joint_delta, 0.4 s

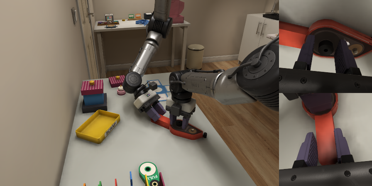R joints -32 23 -9 97 76 -65 72, 149 -187 36, -2 80 -60, 100 3 0, 31. L joints 43 -6 -126 90 39 -69 -52, 142 -96 40, 0 -1 -100, -12 99 -1, 38. Torso joints 653. Base. Camera 703 209 519, -65 -58 -49, -65 76 -3

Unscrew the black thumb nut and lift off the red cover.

R500500500500500500500469 L502499498500505502048462 B500500500
